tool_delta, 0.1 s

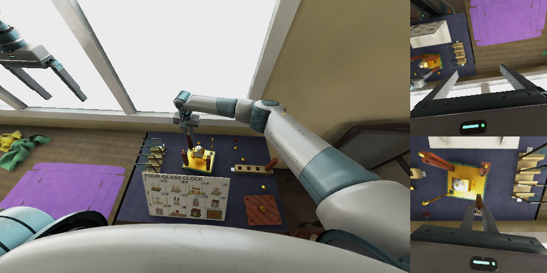R -92 654 473, 0 100 0, -98 0 21, 22. L -518 328 416, 0 100 0, -100 0 7, 128. Base. Camera 1635, 0 81 58, 100 0 0

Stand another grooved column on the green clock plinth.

R501500523500500500478 L500500500500500500500 B500500500
